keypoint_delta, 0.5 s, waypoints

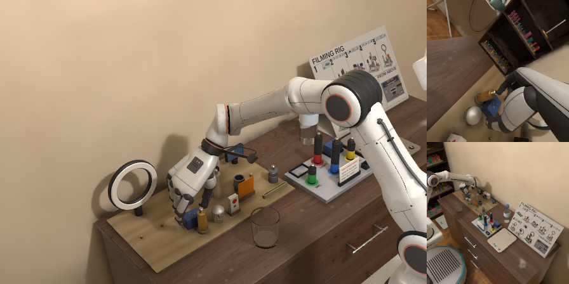R -127 1003 1151, -14 98 15, -70 1 -72, 45, tips 21 20 177, 21 112 178, 9 62 106, -14 57 94, -30 55 85. Base. Camera 1862, -4 55 83, 100 7 0

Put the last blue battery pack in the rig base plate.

R501515500496500498502500504t500503500i500499500m500500500r500500500l500500500
